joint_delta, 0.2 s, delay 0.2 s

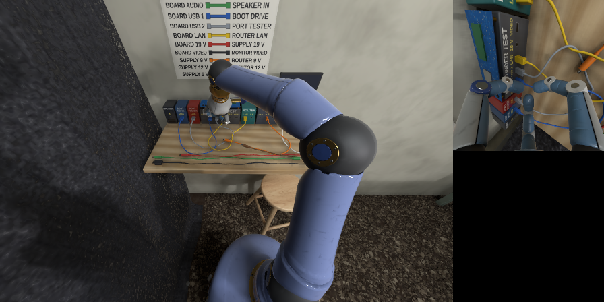R joints 20 20 56 81 -33 58 -117, 604 186 93, 55 9 -83, -78 40 -47, 17, tips 0 -16 133, 14 8 132, -14 8 133. Torso joints 261. Base. Head 0 44. Camera 22 151 440, 72 0 -69, 0 -100 0

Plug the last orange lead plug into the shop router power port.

R473495450447579611741501t500500500i500500500m500501500
